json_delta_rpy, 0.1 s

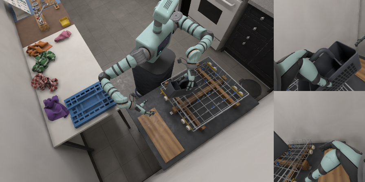R 297 -479 1095, 29 80 -52, 90 -41 -13, 81, tips 13 -11 103, 20 88 105, 6 89 106. L 409 -239 1180, -19 -36 -91, -85 53 -4, 71, tips 13 1 105, 19 -83 106, 6 -81 106. Base. Camera 529 -771 2101, -34 30 -89, 79 61 -10

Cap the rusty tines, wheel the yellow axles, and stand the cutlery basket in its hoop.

{"right": {"position": {"x": 1.9, "y": -4.2, "z": 23.1}, "rotation": {"roll": -1.6, "pitch": -0.7, "yaw": 0.6}}, "left": {"position": {"x": -1.5, "y": -10.1, "z": 2.4}, "rotation": {"roll": -1.6, "pitch": 1.1, "yaw": 1.3}, "grip": 0.70}}
